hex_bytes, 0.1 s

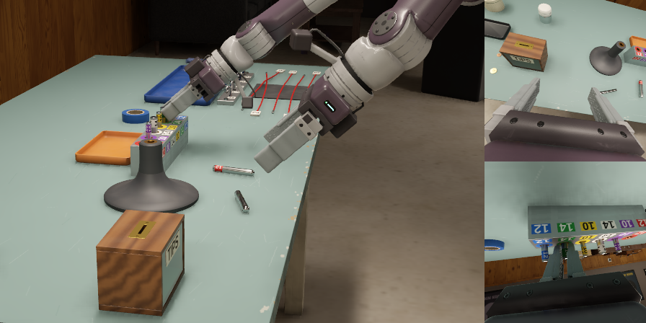R -138 396 1519, -76 65 -9, 11 0 -99, 13. L 47 317 1024, -71 70 11, 15 0 99, 94. Camera 1296, 1 31 95, 100 -2 0

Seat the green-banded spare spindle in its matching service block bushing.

7B37FD7D57F57E580EFFD800800800800800800000
